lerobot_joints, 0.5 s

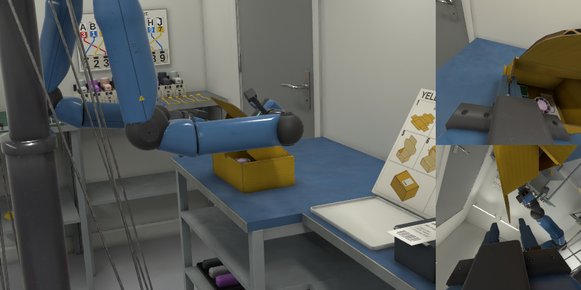R joints 9 0 91 90 -99 46, 432 -48 227, 0 100 0, -71 0 -71, 45. L joints -3 -27 108 -17 -10 18, 468 208 128, 95 0 -31, 1 -100 2, 7. Torso joints 809. Base. Camera -206 -1534 534, 34 91 -23, 93 -36 -6
{"right_j1.pos": 8.9, "right_j2.pos": 0.0, "right_j3.pos": 90.7, "right_j4.pos": 90.2, "right_j5.pos": -98.6, "right_j6.pos": 45.8, "right_grip.pos": 47, "left_j1.pos": -2.7, "left_j2.pos": -27.1, "left_j3.pos": 108.2, "left_j4.pos": -16.7, "left_j5.pos": -9.6, "left_j6.pos": 18.3, "left_grip.pos": 7, "t1.pos": 808.9, "forward.pos": 0.0, "left.pos": 0.0, "turn_left.pos": 0.0}

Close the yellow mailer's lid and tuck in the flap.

{"right_j1.pos": 1.0, "right_j2.pos": -0.7, "right_j3.pos": 91.4, "right_j4.pos": 90.1, "right_j5.pos": -90.8, "right_j6.pos": 45.7, "right_grip.pos": 0, "left_j1.pos": -2.8, "left_j2.pos": -27.1, "left_j3.pos": 108.3, "left_j4.pos": -16.6, "left_j5.pos": -10.2, "left_j6.pos": 18.4, "left_grip.pos": 0, "t1.pos": 808.8, "forward.pos": 0.0, "left.pos": 0.0, "turn_left.pos": 0.0}
